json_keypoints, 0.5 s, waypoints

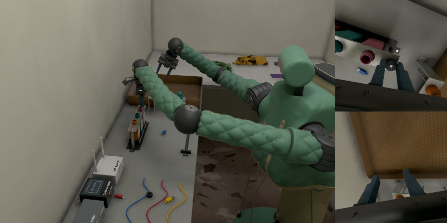R 504 -673 206, 30 -30 -91, -87 32 -39, 52. L 670 -463 133, 0 0 -100, -28 -96 0, 24. Camera 916 1032 948, -22 -84 -50, -97 25 0
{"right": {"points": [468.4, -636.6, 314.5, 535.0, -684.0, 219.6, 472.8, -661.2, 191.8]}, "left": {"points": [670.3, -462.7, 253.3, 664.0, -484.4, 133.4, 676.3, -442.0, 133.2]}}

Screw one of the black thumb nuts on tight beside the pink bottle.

{"right": {"points": [468.9, -636.5, 314.4, 535.5, -683.8, 219.4, 473.3, -661.1, 191.7]}, "left": {"points": [671.1, -462.8, 252.4, 655.2, -485.9, 132.5, 686.1, -440.3, 132.2]}}
